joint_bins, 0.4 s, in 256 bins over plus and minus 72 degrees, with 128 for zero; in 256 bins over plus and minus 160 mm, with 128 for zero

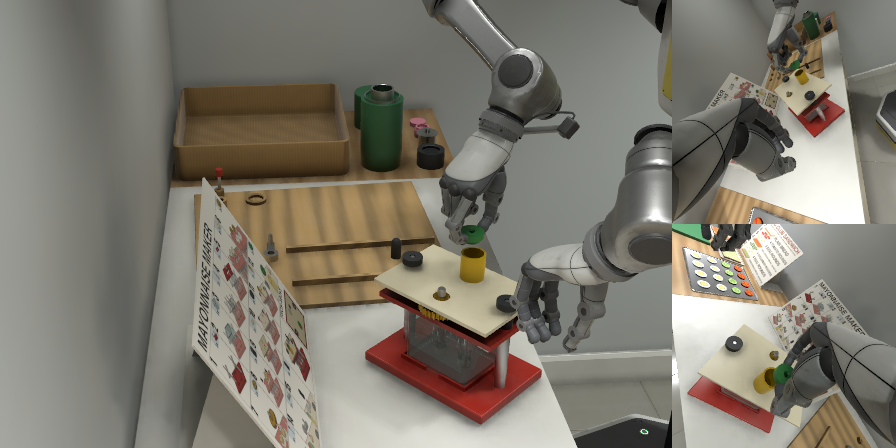R joints 93 35 -97 116 46 -65 96, 598 73 213, 2 -1 -100, 94 35 1, 17, tips 16 28 122, 17 74 123, 7 48 68, -11 47 60. L joints 49 64 -28 90 104 -83 -46, 654 359 247, 0 0 -100, -22 98 0, 14, tips 16 -35 134, 25 -66 135, 6 -66 135, -11 -66 131. Torso joints 820. Base. Camera 1282 1121 925, -36 -80 -49, -91 41 0

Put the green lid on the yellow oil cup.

126 126 127 126 125 129 128 4 128 128 128 128 128 128 128 128 128 128 128 128 128 128 128 128 128 128 128 35 128 128 128 128 128 128 128 128 128 128 128 128 128 128 128 128
